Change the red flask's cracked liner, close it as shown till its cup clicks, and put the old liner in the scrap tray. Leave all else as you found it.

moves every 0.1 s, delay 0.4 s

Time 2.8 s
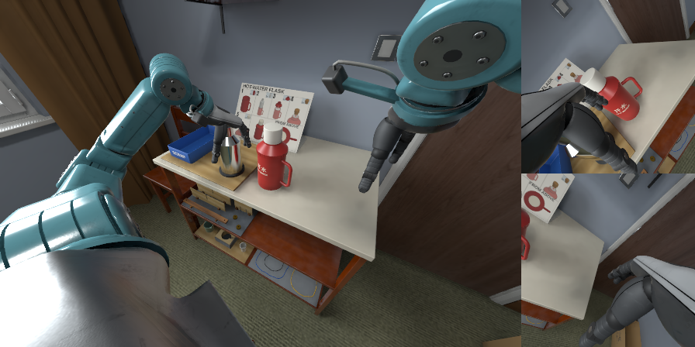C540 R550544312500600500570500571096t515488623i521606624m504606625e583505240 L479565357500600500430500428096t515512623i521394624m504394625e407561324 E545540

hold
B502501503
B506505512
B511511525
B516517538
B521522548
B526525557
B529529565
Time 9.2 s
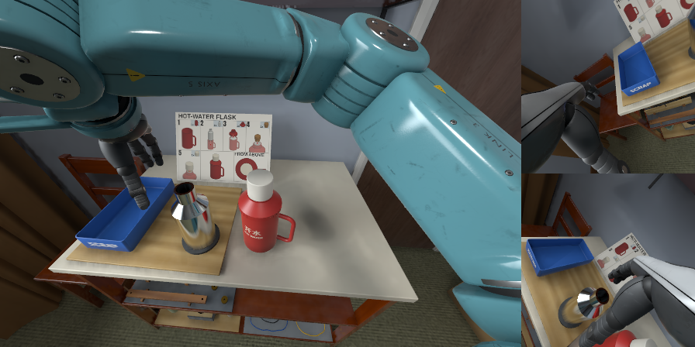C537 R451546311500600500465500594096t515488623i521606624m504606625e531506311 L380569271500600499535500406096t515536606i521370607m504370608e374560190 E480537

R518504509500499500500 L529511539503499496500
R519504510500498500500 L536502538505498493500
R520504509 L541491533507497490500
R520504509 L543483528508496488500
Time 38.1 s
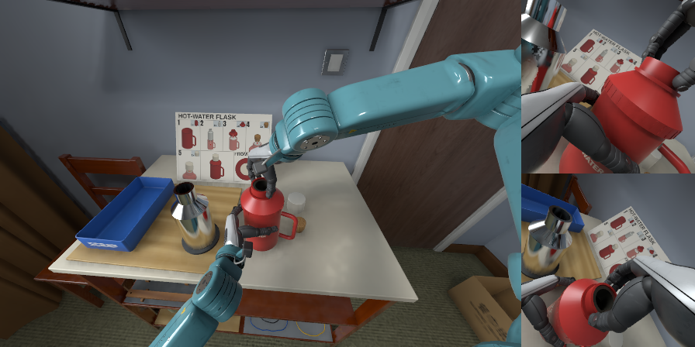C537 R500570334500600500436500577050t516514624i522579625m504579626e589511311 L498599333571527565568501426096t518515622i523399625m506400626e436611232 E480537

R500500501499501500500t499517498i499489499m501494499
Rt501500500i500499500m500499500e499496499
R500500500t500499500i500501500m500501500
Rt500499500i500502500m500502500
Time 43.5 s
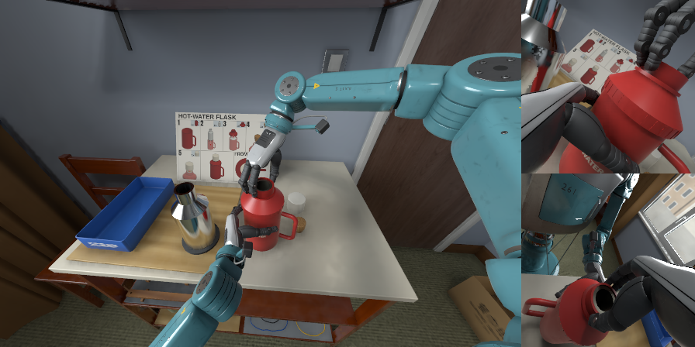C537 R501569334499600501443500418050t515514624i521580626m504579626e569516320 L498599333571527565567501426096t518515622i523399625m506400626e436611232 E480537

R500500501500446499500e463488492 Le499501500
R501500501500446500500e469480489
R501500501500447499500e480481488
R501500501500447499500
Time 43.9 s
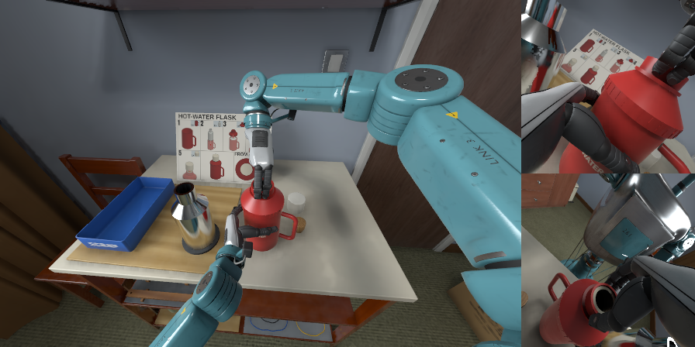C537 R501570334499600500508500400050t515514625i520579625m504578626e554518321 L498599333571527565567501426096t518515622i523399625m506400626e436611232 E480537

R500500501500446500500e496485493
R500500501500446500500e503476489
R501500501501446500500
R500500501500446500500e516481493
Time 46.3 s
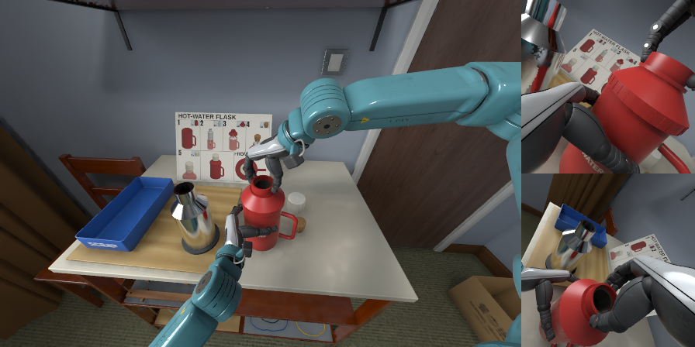C537 R501567334500600500420500560050t514514624i522579625m504579626e592512310 L498598333571527565567501426096t518515622i523399625m506400626e436611232 E480537

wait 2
R500493500t504533492 Lt498489503i499521503m499511501
R500485500 Lt499497501i500506502m500503501
R500476500 Lt500500499i500499500m500499500
R502469500 L500501500t500500499i500498500m500498500
R509465500 Lt500501499i500499500m500498500
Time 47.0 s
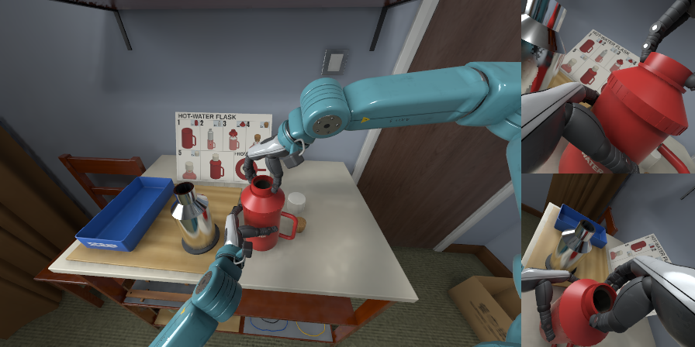C537 R501567334500600500420500560050t514514624i522579625m504579626e593512310 L498598333571527565567501426096t517515622i522399625m505400626e436611232 E480537

R519466499 Lt500502499i500499500m500498500
R536478498e529504481 Lt499505497i499494497m500491497
R549491496 L501498500t499509494i499487493m499487494
R556498496 L501489500497501503500t497507496i498485491
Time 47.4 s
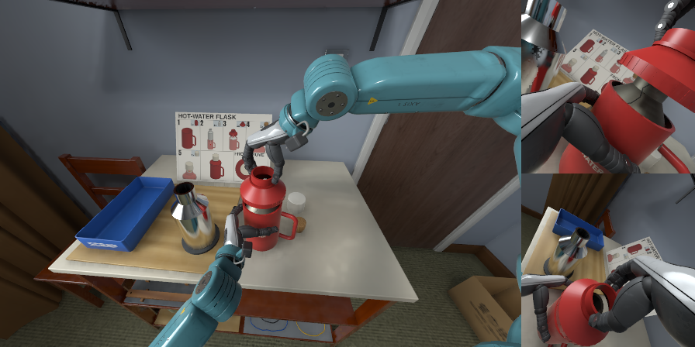C537 R501556334500600500420500560050t515514624i522579625m504578626e594509307 L498598333571527565567501426096t518518620i523396625m505398626e436611232 E480537

R556500496 L500478500495502507500t498502499i499487491m499493496
R551500496 L500464500494504511500t499497502i500492495e492483534
R545500496 L501453500493505514500t503497502i500498498e494475545
R536500498 L502447500492506516500t502498501i500503501e499468551
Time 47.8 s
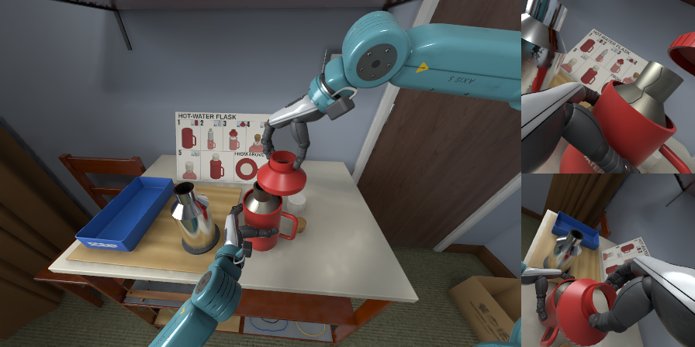C537 R517548333499600500420499560050t515514624i522579625m504578626e609515298 L498598333571528565567501426096t517524616i522390622m505388622e435610234 E480537

R526500499 L503449499491507517500t500499500e504463551
R514500499 L504461500491507517500t498499500e501460546
L504476502492507516500e495458540
L503487503492506516500e492459532
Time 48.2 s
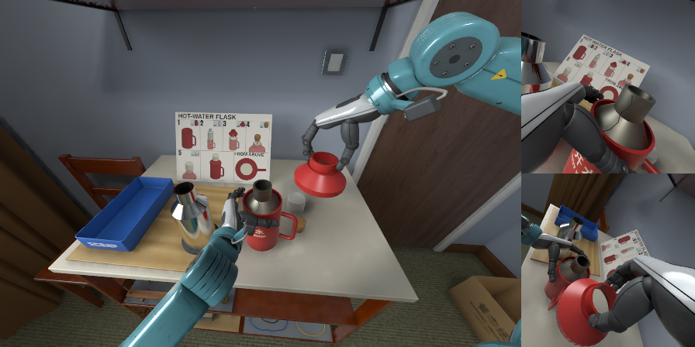C537 R536548331499600500420499560050t515514624i522579625m504578626e619524290 L498585333569542559563504423096t516523617i521380616m504384620e433604245 E480537

L502492502492506516500e492460527
L502494502492507516500e494460523
L502495502492507516500e496461520
L503495503492506516500e499460518
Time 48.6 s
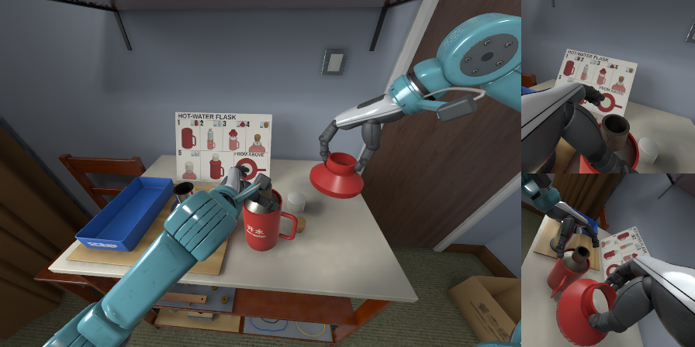C537 R543548331500600500420500560050t515514624i522579625m504578626e622528287 L499570333561564546554508416096t515523617i521384618m504383620e433588264 E480537

Rt504533492 L503495502492506516500e501459516
L503495502492506515500e503460513
L503495502492507515500e506461511
L503496502492506516500e509461509
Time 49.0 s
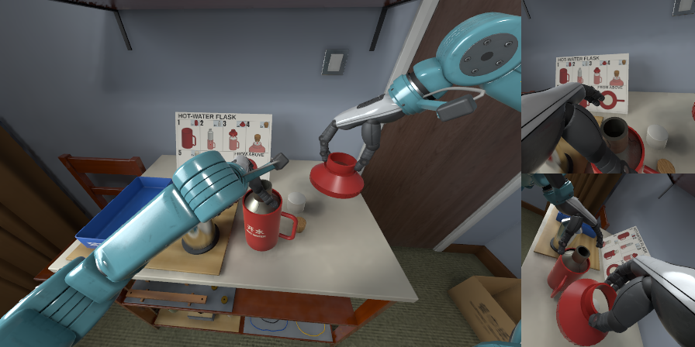C537 R543548331500600500420500560050t515514624i522579625m504578626e622528287 L499567333548582532544509411096t515522617i521384618m504383620e430571274 E480537

L503496502492506516500e512462507
L504495502492506516500e514463505
L504496502492506515500e516466503
L503497502493505512500e514473501
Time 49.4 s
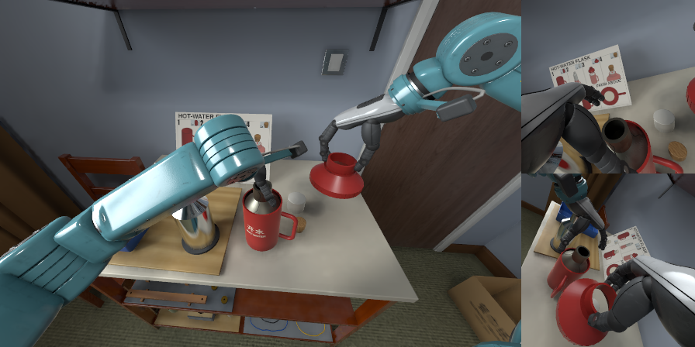C537 R543548331500600500420500560050t517514625i522579625m504578626e622528287 L500566333530594518533507406096t515522617i521384618m504383620e431555280 E480537

L502497502496504509500
L501499501498502505500
hold
hold
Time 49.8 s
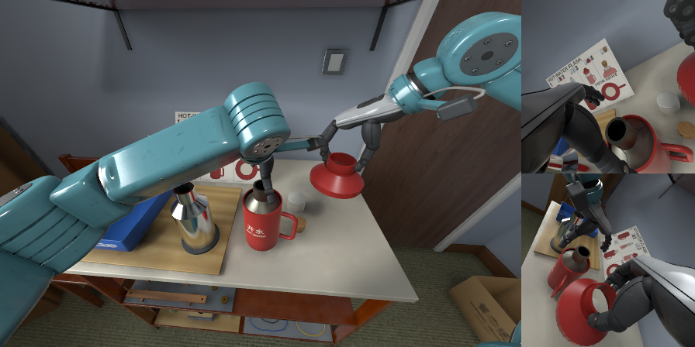C537 R543548331500600500420500560050t517514625i522579625m504578626e622528287 L501565334508600504524502403096t515522617i521384618m504383620e437539282 E480537

hold
hold
L499503500t500498501i500503502m500504502e496496499
L498507500t500492504i500508505m500509505e494495499
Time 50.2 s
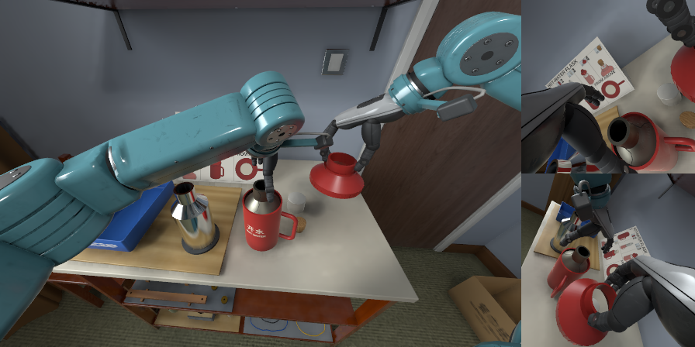C537 R543548331500600500420500560050t517514625i522579625m504578626e622528287 L501564334500600500521500402096t515522617i521384618m504383620e441535282 E480537

Rt501533492 L498510500t500489506i500512507m500513505e494498499
L499512499i500513506m500512504e496500500
L499512499t500493503i500513503m500512501e496500500
L499512500t500491502i500510501m500511500e497500500
L499510500t500489501i500510500m500512500e496497499
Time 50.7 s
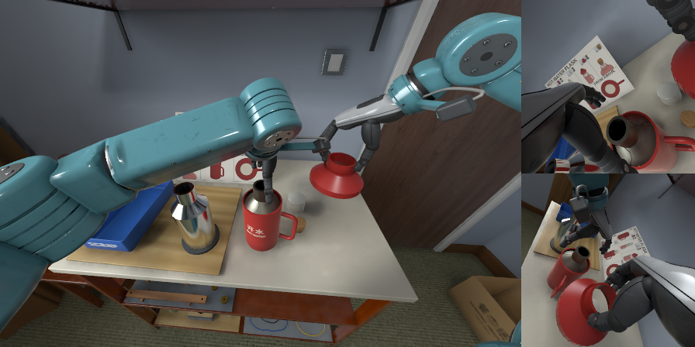C537 R543548331500600500420500560050t517514625i522579625m504578626e622528287 L500567334500600500521500402096t515517621i521390622m504391624e439534282 E480537

L500507500t500492501i500511500m500513500e497497499
L500504500t500493500i500512500m500512500e500498500
Lt500491500i500512500m500512500
Lt500489500i500512500m500512500
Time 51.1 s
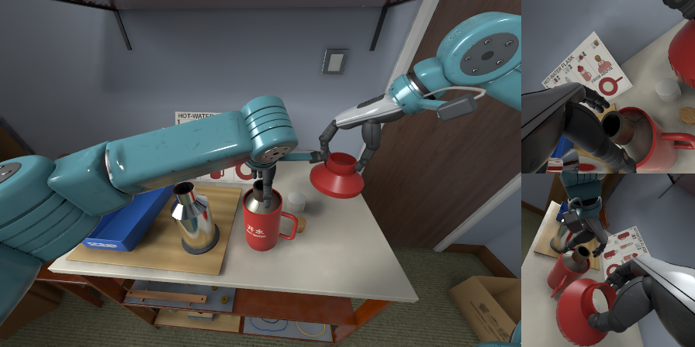C537 R543548331500600500420500560050t516514625i522579625m504578626e622528287 L500571334500600500521500402089t515508624i521404625m505404625e438534282 E480537

Lt500489500i500512500m500512500
Lt500489500i500512500m500512500
Lt500489500i500512500m500512500
Lt500489500i500498500m500505500
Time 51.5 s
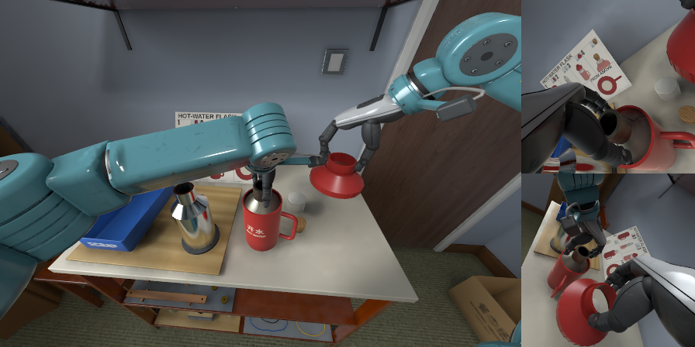C537 R543548331500600500420500560050t516514625i522579625m504578626e622528287 L500573334500600500521500402064t515497625i521418625m505419625e437533282 E480537

Lt500495499i500504499m500500499
Lt501483498i500511497m500504498
L500499500t502474494i500521494m500510496
L500493500t502470493i499521494m500511496e500490499
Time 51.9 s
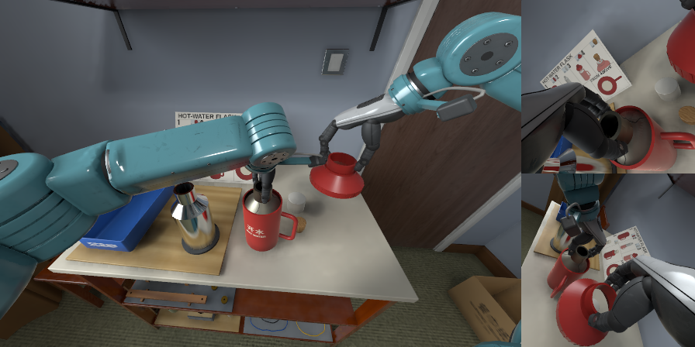C537 R543548331500600500420500560050t516514625i522579625m504578626e622528287 L500572334500600500521500402043t515488625i521429626m505431626e437533282 E480537

L500485500t502467492i499523493m500513496e499480497
L500475500e501470495
L500467500i499523493e501464492
Re500500500 L500458500e504460490
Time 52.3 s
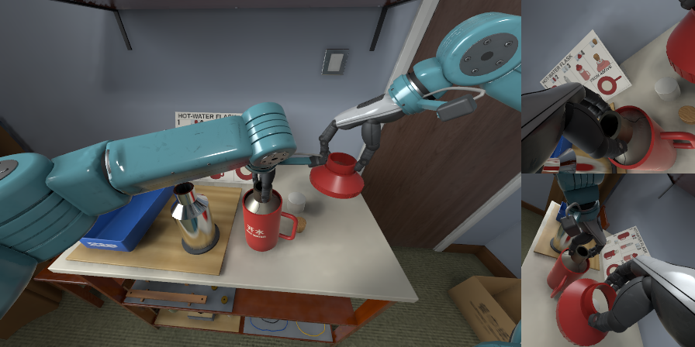C537 R543548331500600500420500560050t516514625i522579625m504578626e622528287 L500572334500600500520500402040t515485624i522429625m504430625e437531282 E480537

L500451500e506457486
L500447500e509458484
L500444500e511462483
L499444500e513466482
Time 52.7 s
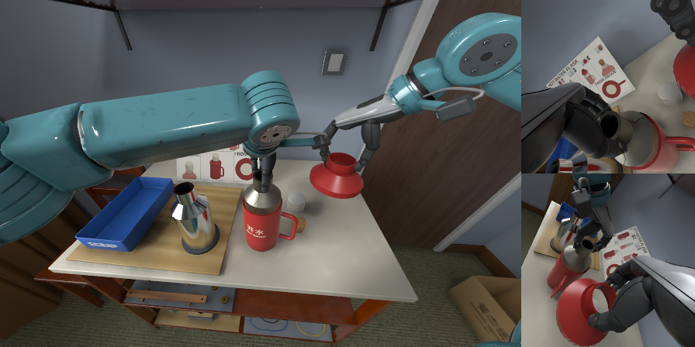C537 R543548331500600500420500560050t516514625i522579625m504578626e622528287 L500559334500600500521500402040t515486625i521430625m504431625e438518279 E480537

L495447503e513471483
L480465514500499500500e502486491
L465484524500498500500e490499499
L455499530500497500500e482507503
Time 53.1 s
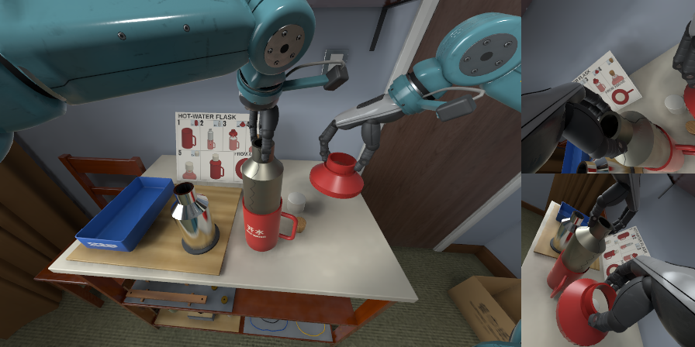C537 R543548331500600500420500560050t516514625i522579625m504578626e622528287 L500537334500600500521500402040t515486625i521430625m504432625e443501272 E480537

L453504531e482509505
L453505530501498500500e483509505
L453505529501498500500e484512505
L452505526500497500500e485515505
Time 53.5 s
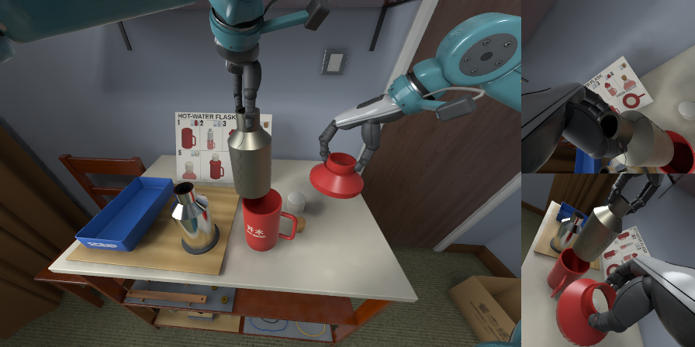C537 R543548331500600500420500560050t516514625i522579625m504578626e622528287 L488528342500600499523499403040t515486625i521430625m504432625e441499270 E480537

L450506523e486513505
L449505519500498500500e483510501
L448505516501498500500e482508501
L446505512501497501500e480507499
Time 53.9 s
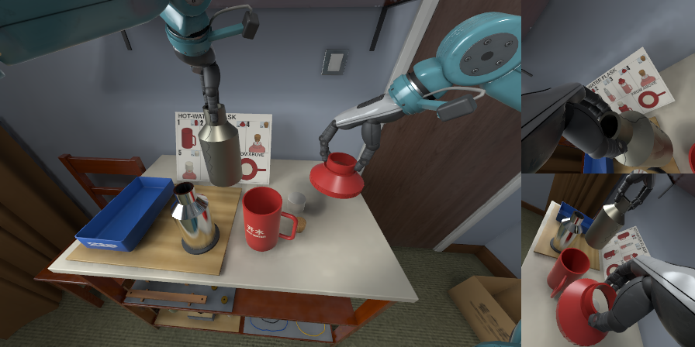C537 R543548331500600500420500560050t516514625i522579625m504578626e622528287 L467530354500600500526500403040t515486625i521430625m504432625e434504273 E480537

L445506508e478507498
L446505504500498500500e477505495
L446505500500497500500
L446505496
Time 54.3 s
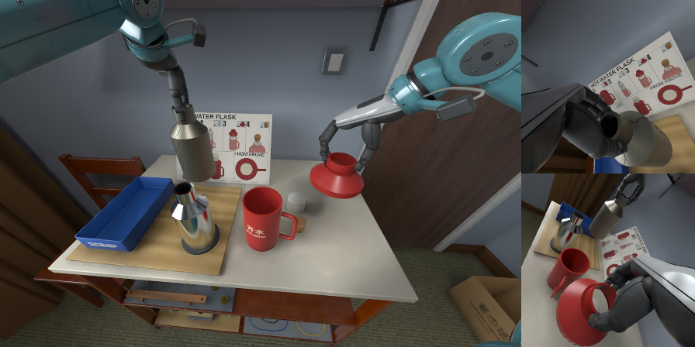C537 R543548331500600500420500560050t516514625i522579625m504578626e622528287 L445533361500600500529500404040t515486625i521430625m504432625e426508273 E480537

L446505493500498500500
L446505491500498500500
L446505488500498500500
L447508487500498500500
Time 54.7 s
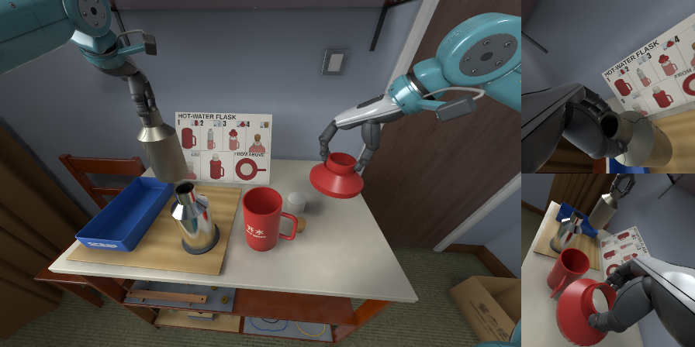C537 R543548331500600500420500560050t516514625i522579625m504578626e622528287 L425535362500600500532500405040t515486625i521430625m504432625e419510272 E480537

L450512488500497500500
L462523491500497500500e476511488
L474530494e479514488
L487530496500499500500e484512492
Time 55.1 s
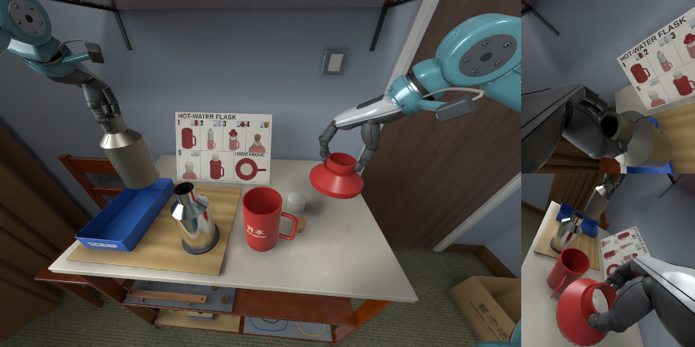C537 R543549331500600500420500560050t516514625i522579625m504578626e622528287 L402538357500600500534500406040t515486625i521430625m504432625e407513267 E480537

L495522498500499500500
L500512499500499500500
hold
L500499500
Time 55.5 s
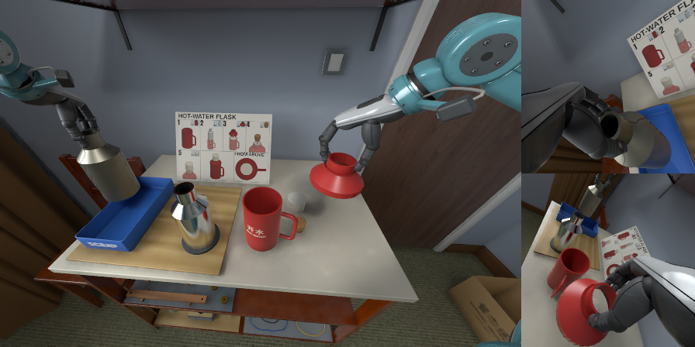C537 R543548331500600500420500560050t516514625i522579625m504578626e622528287 L387550354500600500537500407040t515486625i521430625m504432625e395519260 E480537

Lt504466491
hold
L500504500
L500514500
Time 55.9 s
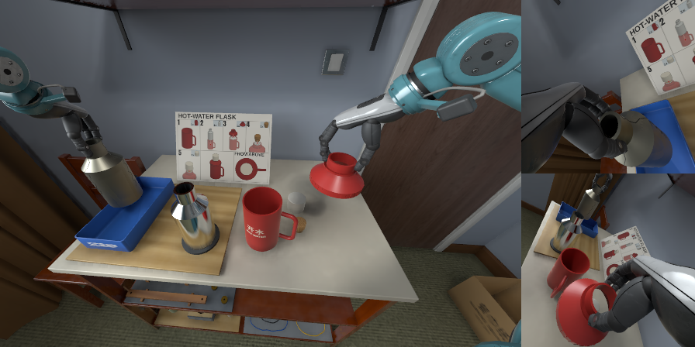C537 R543548331500600500420500560050t516514625i522579625m504578626e622528287 L387553353500600500538500408040t515486625i521430625m504432625e394521260 E480537

L500525499
R500500500 L500533499
L501532499
L501526499
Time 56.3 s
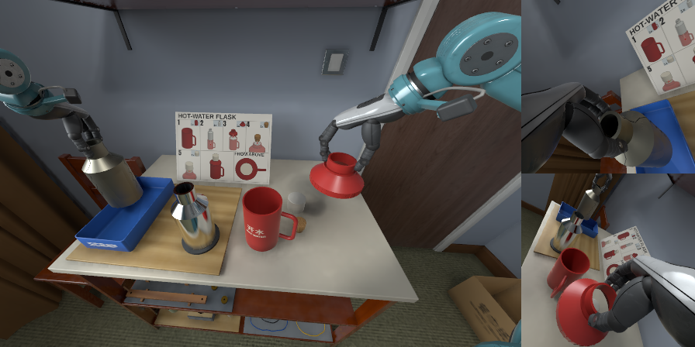C537 R543548331500600500420500560050t516514625i522579625m504578626e622528287 L387554354500600500538500408040t516486625i521430625m504432625e394521260 E480537

L500517500
L500510500t501467491
L500505500
hold
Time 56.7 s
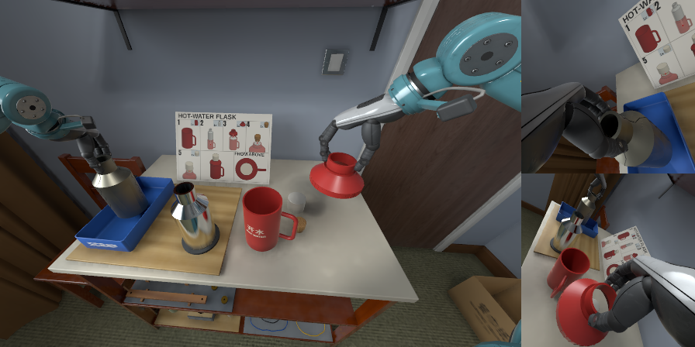C537 R543548331500600500420500560050t516514625i522579625m504578626e622528287 L387567353500600500538500408040t516485625i521430625m504432625e391527258 E480537

hold
L500501499t501483497i499511497m501506498
Rt501533492 Lt501500500i500501500m500501500
Lt500501500i500499500m500499500
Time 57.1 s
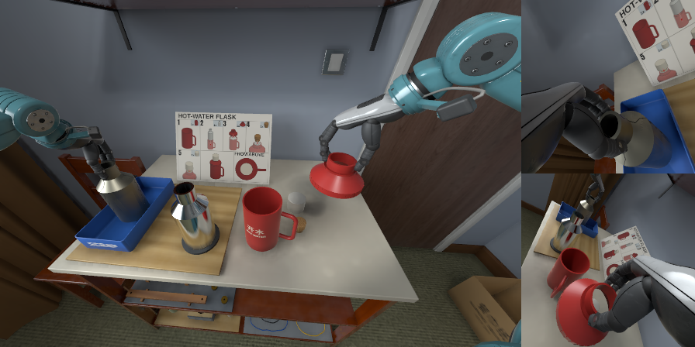C537 R543548331500600500420500560050t516514625i522579625m504578626e622528287 L387571353500600500538500408040t515486624i521430625m504431625e390530258 E480537

Lt500501500i500498500m500498500
Lt500501500i500498500m500497500
L500499500t500502500i500497500m500497500
L500488500t500505500i500490500m500488500
L503475499t500509500i500483500m500484500
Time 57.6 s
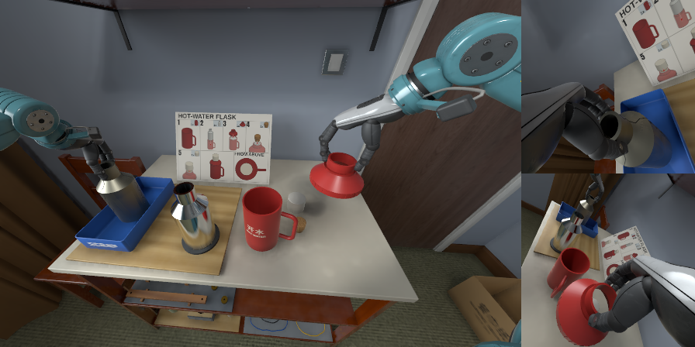C537 R543548331500600500420500560050t515514624i522579625m504578626e622528287 L387571353500600500538500408043t515488624i521429626m504431625e390530258 E480537

L516471495500501500500t500512500i500482500m500482500e502483498
L531476489500502500500t500515500i500483500m500483500e499482495
L543485485500503500500t500510500m500488500
L549495482t500504500
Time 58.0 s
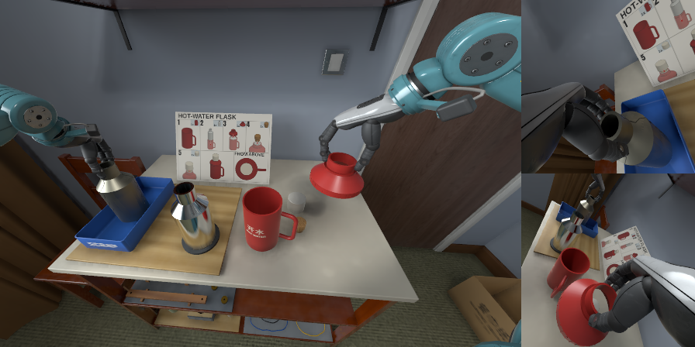C537 R543548331500600500420500560050t515514624i522579625m504578626e622528287 L387568353500600500538500408054t515491624i521422626m504423626e390529258 E480537

L553499481500502500500
L554500481499503500500
L554500481e506492503
L554500481500502499500e509490506
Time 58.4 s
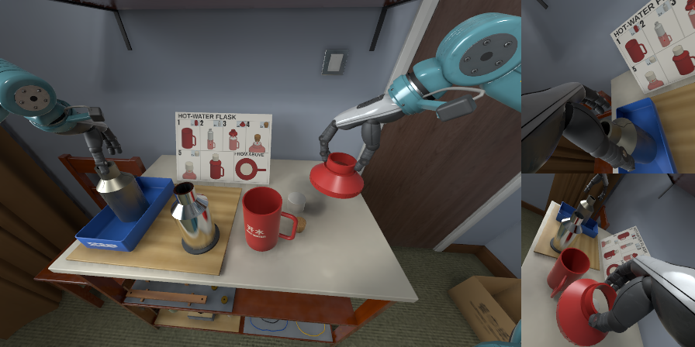C537 R543548331500600500420500560050t515514624i522579625m504578626e622528287 L401560349500600500535500406089t515506625i521402626m504403626e390523256 E480537

L554500481500503499500e511492508
L552500482499503500500e515492512
L549500483499502500500e517491512
L543501484499502500500
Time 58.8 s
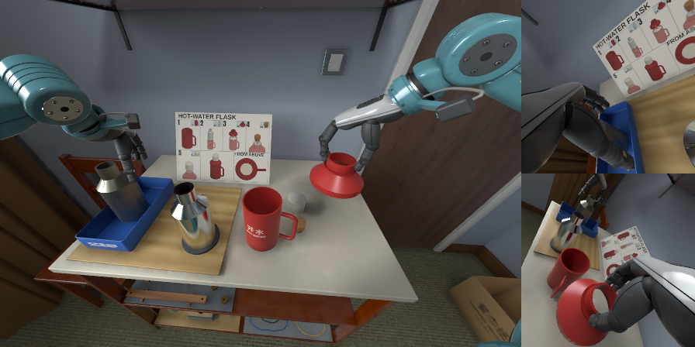C537 R543548331500600500420500560050t515514624i522579625m504578626e622528287 L427560340500600501532501405088t515505625i521401626m504402626e391519257 E480537

L531506489
L518511494500501499500
L508509497
L502504499
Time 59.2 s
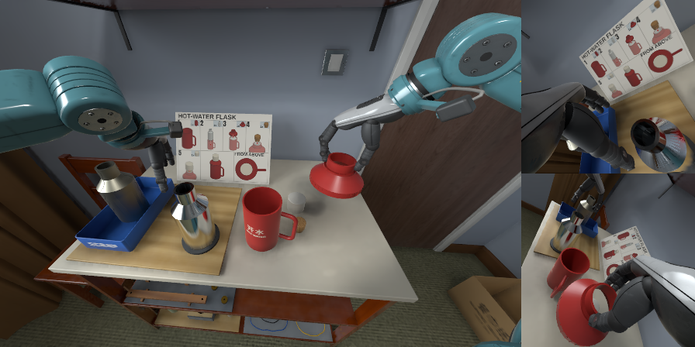C537 R543549331500600500420500560050t515514624i522579625m504578626e622528287 L445560333499600500529500404088t515505625i521402626m504402626e396517260 E480537

hold
hold
hold
L499509500t500496500i500504500m500505500
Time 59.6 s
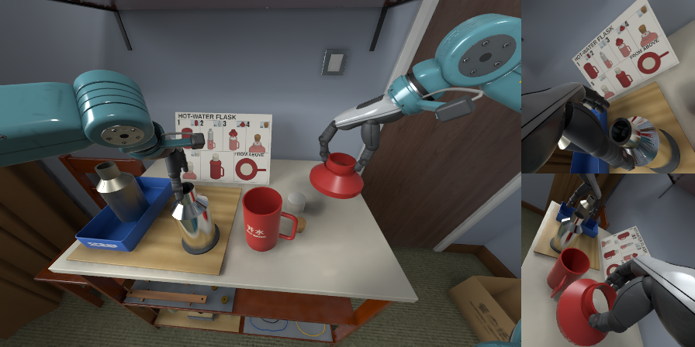C537 R543549331500600500420500560050t515514624i522579625m504578626e622528287 L452563331500600500528500404088t515505625i521402626m504402626e399517263 E480537

L499517499t500490500i500510500m500510500
L499520499t500490500i500510500m500511500
L499518499t500491499i500510499m500511499
L499513499t500491500i500510500m500512500
L500506500t500490500i500511500m500512500
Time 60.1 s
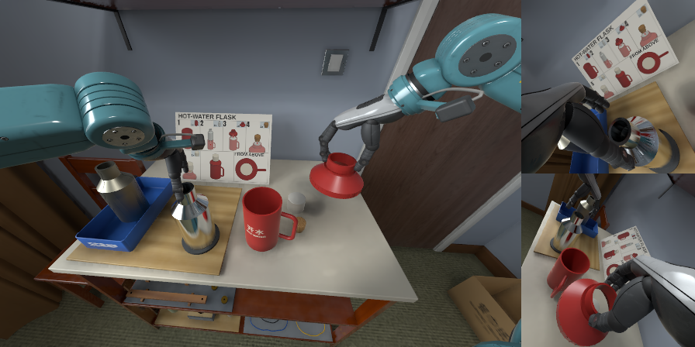C537 R543549331500600500420500560050t515514624i522579625m504578626e622528287 L452566331500600500528500404084t515503625i521404626m504404626e399519264 E480537

L500502500t500489500i500512500m500512500
L500501500t500490500i500512500m500512500
Rt503533492i498479496 Lt500491500i500513500m500512500
Lt500501500i500501500m500501500
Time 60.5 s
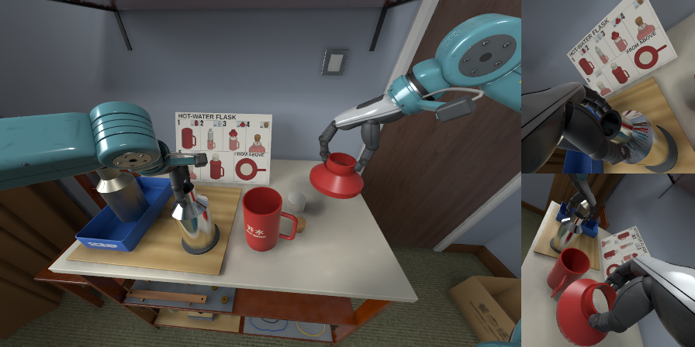C537 R543549331500600500420500560050t515514624i522579625m504578626e622528287 L451572331500600500528500404058t515491625i521417625m504419625e398522264 E480537

Lt501489498i500506498m501501498
L500500500t502475494i499512496m501504497
L500494500t503467491i499520494m501509496
L500485500t503470492m500510497
